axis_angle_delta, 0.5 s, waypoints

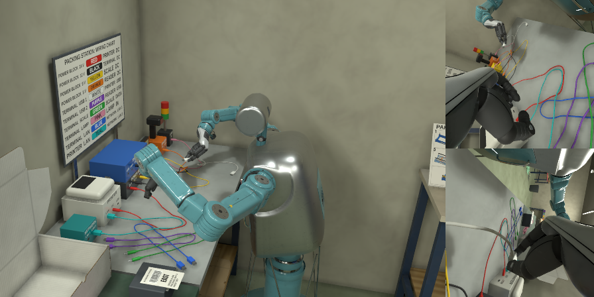R 460 -89 155, 61 44 -65, -57 82 2, 5, tips 15 33 124, 16 59 126, 7 46 63. L 484 331 197, 27 0 -96, 0 100 0, 12, tips 18 -28 106, 18 -66 107, 7 -43 74. Base. Camera -11 1639 974, 17 -90 -40, -98 -20 4

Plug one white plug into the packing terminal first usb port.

right position: 10.4 6.7 -0.7; rotation: 0.03 -0.01 -1.00 22.3; gripper: 0.0; thumb: 0.1 1.3 -0.4; index: 0.2 -1.3 -0.4; middle: 0.0 -0.1 0.0
left position: 0.0 0.0 0.0; rotation: -0.98 -0.02 -0.21 0.1; gripper: 1.2; thumb: 0.0 -0.1 0.0; index: 0.0 -0.1 0.0; middle: 0.0 0.0 0.0
